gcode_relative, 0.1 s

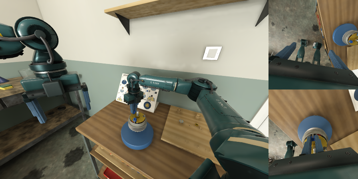R 499 -267 166, 0 1 -100, 14 -99 -1, 13. L 416 23 332, 0 0 -100, 0 -100 0, 110. Base. Head -30 25. Camera 109 -46 517, 79 -45 -42, -50 -87 0

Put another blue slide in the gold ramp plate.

T1 G91 G1 X-0.9 Y1.1 Z0.1 A0.0 B0.0 C1.3 S8.1
